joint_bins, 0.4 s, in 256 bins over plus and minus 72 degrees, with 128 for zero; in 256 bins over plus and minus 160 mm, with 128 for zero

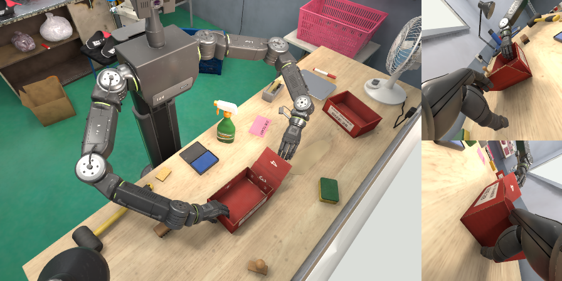R joints 65 45 -81 77 123 -42 -91, 592 -144 23, 36 22 -91, -2 97 23, 24, tips 12 21 105, 17 58 105, 4 58 105, -11 58 102, -23 60 92. L joints 78 58 -92 85 139 -40 -69, 570 202 98, 15 -34 -93, -38 85 -37, 61, tips 12 -2 104, 18 -76 105, 3 -76 105, -11 -77 102, -24 -79 90. Torso joints 768. Base. Camera 838 -387 919, -47 39 -79, 63 77 0

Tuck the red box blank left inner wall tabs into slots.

128 128 128 128 128 128 128 76 128 128 128 128 128 128 128 128 128 128 128 128 128 128 128 123 109 139 113 135 111 115 195 128 128 128 128 128 128 128 128 128 128 128 128 128 128 128 128 128 128 128
